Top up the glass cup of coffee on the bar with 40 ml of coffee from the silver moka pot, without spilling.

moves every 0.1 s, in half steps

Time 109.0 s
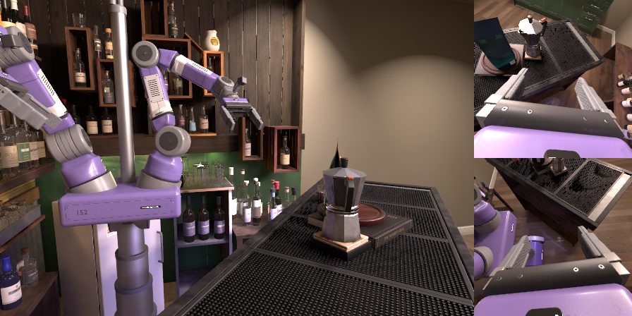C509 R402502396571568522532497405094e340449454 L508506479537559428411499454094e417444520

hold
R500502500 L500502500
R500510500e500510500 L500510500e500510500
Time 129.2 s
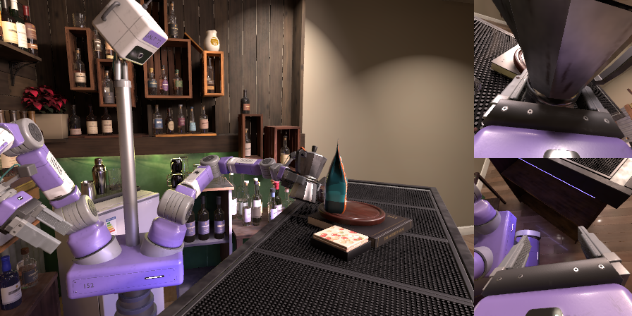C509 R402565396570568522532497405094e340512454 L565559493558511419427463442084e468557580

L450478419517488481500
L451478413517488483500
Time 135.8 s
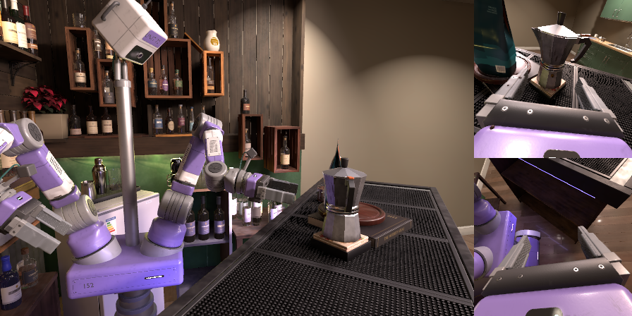C509 R402565396571568522532497405094e340512454 L540551435594515471471501404094e471509518

done
